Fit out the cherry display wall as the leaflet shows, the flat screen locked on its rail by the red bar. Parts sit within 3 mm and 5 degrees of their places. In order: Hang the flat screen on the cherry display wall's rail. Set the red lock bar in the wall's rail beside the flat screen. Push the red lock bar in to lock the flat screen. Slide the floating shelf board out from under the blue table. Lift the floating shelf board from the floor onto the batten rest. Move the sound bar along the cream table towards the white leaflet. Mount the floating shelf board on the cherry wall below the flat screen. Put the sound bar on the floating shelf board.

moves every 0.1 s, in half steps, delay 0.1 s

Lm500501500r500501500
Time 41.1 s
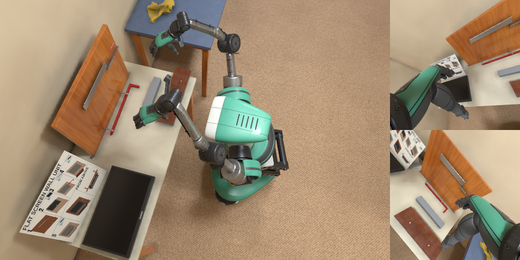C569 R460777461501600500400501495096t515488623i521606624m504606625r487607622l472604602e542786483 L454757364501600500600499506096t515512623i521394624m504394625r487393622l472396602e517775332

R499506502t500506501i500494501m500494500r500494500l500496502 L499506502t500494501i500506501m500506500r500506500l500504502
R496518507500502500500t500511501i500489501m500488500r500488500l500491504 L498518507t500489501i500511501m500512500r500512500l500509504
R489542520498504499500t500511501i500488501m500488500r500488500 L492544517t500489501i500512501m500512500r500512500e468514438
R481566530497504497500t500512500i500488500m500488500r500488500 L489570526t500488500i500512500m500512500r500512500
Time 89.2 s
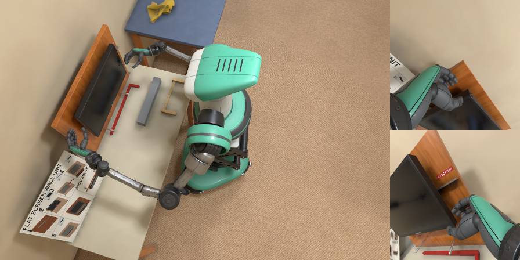C569 R401840489452528417414469540036t515521625i521572626m504572625r488573622l473575609e519838482 L361788363486494599599496514038t515480624i521427625m504427626r487427622l473425609e470807291

R533538492539468509500 L524476447
R523538493539466509500 L522476447
R517538492539466509500 L523476449
R512536491537468510500 L521476452
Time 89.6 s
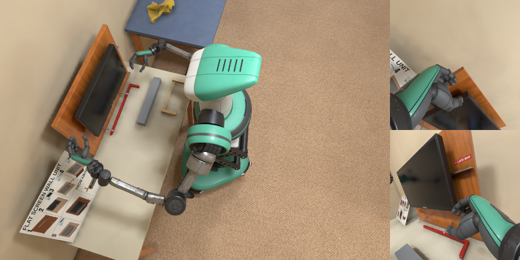C569 R407848487467546417410457512036t515521625i521572626m504572625r488573622l473575609e517836486 L365784353486494599599496514038t515480624i521427625m504427626r487427622l473425609e476805285

R508534490539468509500 L522476454
R504534489539468509500 L521478452
R500532490539468509500 L521478452
R495532489539468509500 L520480456e524476478
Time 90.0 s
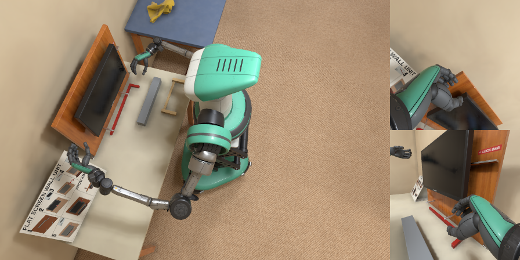C569 R410856486482566427415452478036t515521625i521572626m504572625r488573622l473575609e511832490 L370779342486494599599496514038t515480624i521427625m504427626r487427622l473425609e481802280

R493532489539468509500 L519480460e522478480
R491532490539468509500 L515484468498500500500e516488488
R489532490537468510500 L511488477e511496493
R488530491537468510500 L505494486e505498497
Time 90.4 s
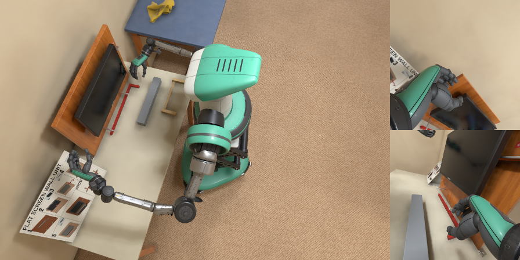C569 R409865484493585448429459443036t515521625i521572626m504572625r488573622l473575609e504828493 L374775333485495599599496514038t515480624i521427625m504427626r487427622l473425609e486798276

R488530491539468509500 L501498494e502498500
R488530493539468509500
R488530493539468509500
R490530492539468509500
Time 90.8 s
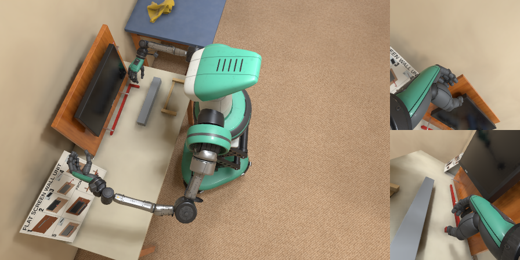C569 R407871483496595468446471421036t515521625i521572626m504572625r488573622l473575609e496824493 L374774332486495599599496514038t515480624i521427625m504427626r487427622l473425609e487797276

R488528493537470510500
R488526495533472511500
R491522496529476510500
R495516497522482505500 L502498500
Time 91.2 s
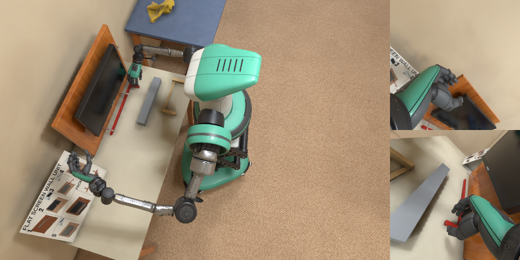C569 R404878483493600496469494405036t515521625i521572626m504572625r488573622l473575609e492822492 L374775332486495599599496514038t515480624i521427625m504427626r487427622l473425609e487797276

R498508499513488503500
hold
hold
R500500500500500500500
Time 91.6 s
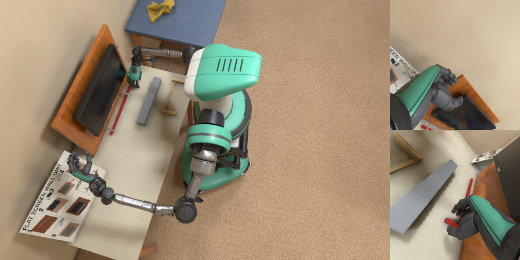C569 R403880483491600504476502403036t515521625i521572626m504572625r488573622l473575609e491821491 L374774332486495599599496514038t515480624i521427625m504427626r487427622l473425609e487797276

hold
R500502500
R496506499
R491512498
R485522497502502500500
R482532500
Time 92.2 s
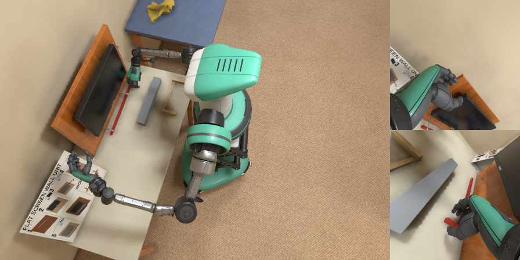C569 R402882483491600504476501403036t515521625i521572626m505572625r488573622l473575609e489821490 L375774332486495599599496514038t515480624i521427625m504427626r487427622l473425609e487797276

R485534499
R494532499
R498524499
R500514500
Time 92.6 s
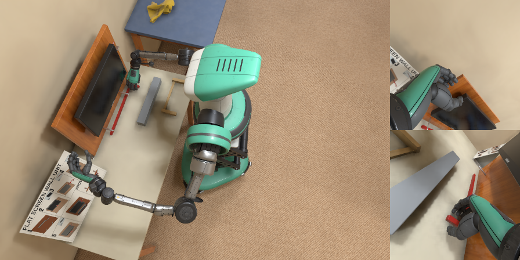C569 R400889483491600505475502403036t515521625i521572626m504572625r488573622l473575609e485820487 L374774332486495599599496514038t515480624i521427625m504427626r487427622l473425609e487797276

hold
hold
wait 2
Rt500505500i500493500m499495500r500494500l500494500
hold
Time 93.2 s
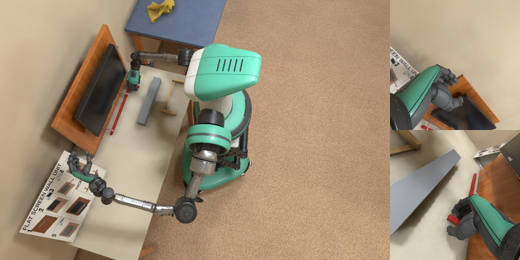C569 R400890483491600505475502403036t515521625i521572626m504572625r488573622l473575609e484820486 L374774332486495599599496514038t515480624i521427625m504427626r487427622l473425609e487797276

Rt500505500i500493500m500495500r500494500l500494500
Rt500505500i500493499m500495500r500494500l500495500
Rt500505500i500493500m500495500r500494500l500495500
Rt500505500i500493500m500495500r500494500l500495500
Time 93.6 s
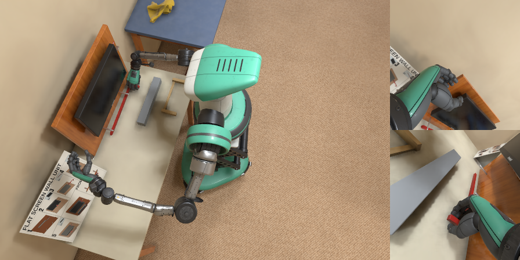C569 R400890483491600505475502403023t515527625i521564626m504566625r488565622l473568609e484820486 L374774332486495599599496514038t515480624i521427625m504427626r487427622l473425609e487797276

Rt500505500i499500500m500495500r500494500l500496500
Rt500505500m500495500r500494500l500496500
Rt499500500m500495500r500494499l500496500
Rt500502499i500499499m500499499r500498499l500495500
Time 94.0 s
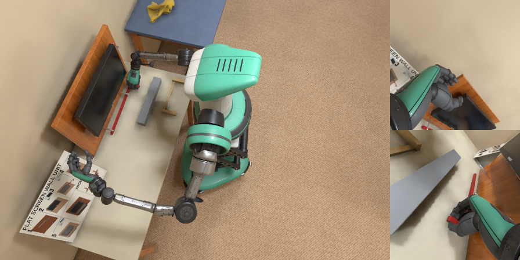C569 R400890483491600505475502403015t515531625i521560626m504561625r488559622l473563609e484820486 L374774332486495599599496514038t515480624i521427625m504427626r487427622l473425609e487797276

Rt501514496i500492498m500498499r500497499l500495500
Rt503527490i500486495m500496497r500497499
Rt503533486i499484494m501492497r500495498
Rm501492496r501494497
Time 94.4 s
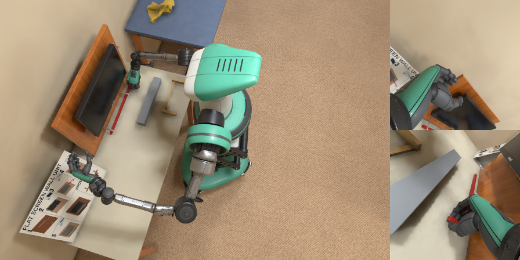C569 R400890483491599505475502403011t516533625i521559625m504559625r487558623l473557609e484820486 L374774332486495599599496514038t515480624i521427625m504427626r487427622l473425609e487797276

Ri499484494r501493497
Rr501494498
Rr501495498
Rt502530487
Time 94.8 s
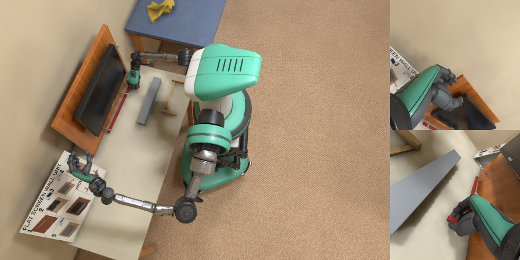C569 R400890483491600505475502403010t516534624i520559625m504559625r487557622l473556609e484820486 L374774332486495599599496514038t515480624i521427625m504427626r487427622l473425609e487797276

hold
R500498502
R503498503
R509496512
